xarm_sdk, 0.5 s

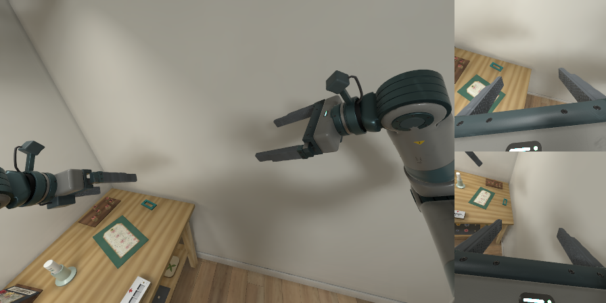R 530 -140 641, 60 57 -57, 79 -52 31, 128. L 523 340 490, 70 -23 -67, 2 -94 34, 128. Base. Head -3 34. Camera 144 0 866, 82 -4 -57, -5 -100 0
right.set_servo_cartesian([530.2, -139.7, 641.2, 151.1, -49.4, 79.5])
right.set_gripper_position(850)
left.set_servo_cartesian([523.1, 339.7, 490.3, 152.9, -40.8, 19.6])
left.set_gripper_position(850)
base.move(0.0, 0.0, 0.0)
head.move(-2.6, 34.2)

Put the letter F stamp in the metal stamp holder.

right.set_servo_cartesian([530.0, -140.9, 640.7, 151.1, -49.5, 79.5])
left.set_servo_cartesian([523.0, 338.2, 490.8, 153.0, -41.0, 19.5])
base.move(89.9, 44.2, -14.3)
